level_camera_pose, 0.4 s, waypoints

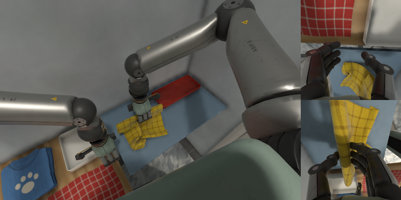R -41 583 342, 1 100 -1, 52 -2 -86, 20, tips 0 -34 145, 23 4 146, 0 4 146, -23 4 146. L -180 616 185, 0 100 0, -53 0 85, 50, tips 0 35 145, 23 -33 147, 0 -33 146, -23 -33 147. Base. Head -23 52. Camera 705, 0 79 61, 100 0 0
R490646336501600499552498414020t500500500i500500500m500500500r500500500 L455654296500600500447500585050t500500500i500500500m500500500r500500500 B500500500 E500500

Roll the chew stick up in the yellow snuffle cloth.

R483659347500600499552499414005t500519495i500492496m500492496r500491496 Lt500500501
